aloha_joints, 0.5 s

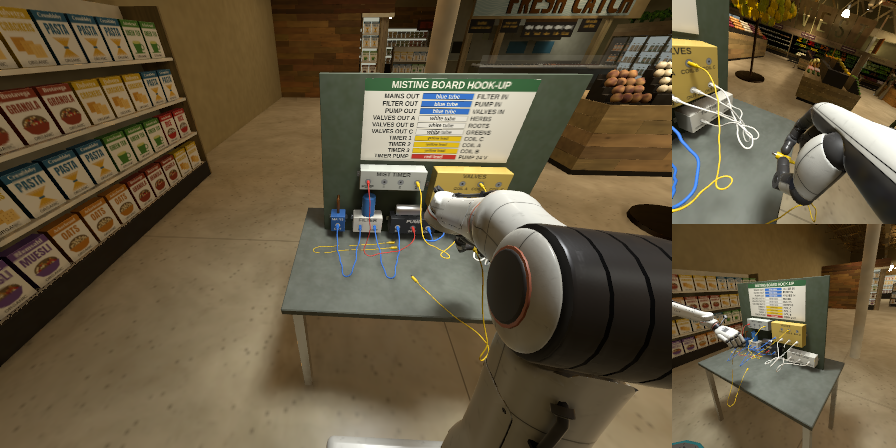R joints 10 9 111 -77 58 108, 627 -256 1057, 34 -17 -93, -1 -98 17, 0, tips 24 52 154, 26 79 157, 9 65 88, -14 62 78, -32 60 71. Torso joints 502. Base. Camera 29 160 1584, 81 3 -59, 4 -100 0
[0.177, 0.150, 1.932, -1.343, 1.014, 1.883, 0.00, 0.024, 0.052, 0.154, 0.026, 0.079, 0.157, 0.009, 0.065, 0.088, -0.014, 0.062, 0.078, -0.032, 0.060, 0.071, 0.502, 0.000, 0.000, 0.000]

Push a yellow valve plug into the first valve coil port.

[0.177, 0.152, 1.930, -1.343, 1.014, 1.882, 0.00, 0.027, 0.061, 0.149, 0.028, 0.070, 0.152, 0.009, 0.065, 0.088, -0.014, 0.061, 0.079, -0.031, 0.059, 0.072, 0.502, 0.028, -0.001, 0.000]
